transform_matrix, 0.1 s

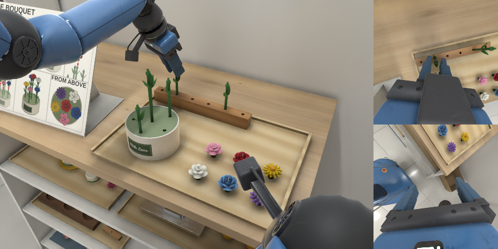R 332 -196 985, 44 19 -88, 84 -42 34, 94. L 721 203 968, 39 -15 -91, -36 -93 0, 24. Base. Camera 90 -211 1375, 67 40 -62, 51 -86 -1
right matrix: 0.303 0.843 0.445 0.332 0.889 -0.418 0.188 -0.196 0.345 0.338 -0.876 0.985; gripper: 0.094
left matrix: 0.847 -0.362 0.389 0.721 -0.328 -0.932 -0.154 0.203 0.419 0.003 -0.908 0.968; gripper: 0.024
base: 0.000 0.000 0.000

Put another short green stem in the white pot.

right matrix: 0.302 0.843 0.445 0.332 0.889 -0.418 0.189 -0.196 0.345 0.338 -0.876 0.985
left matrix: 0.847 -0.362 0.389 0.727 -0.328 -0.932 -0.154 0.201 0.418 0.003 -0.908 0.956; gripper: 0.000
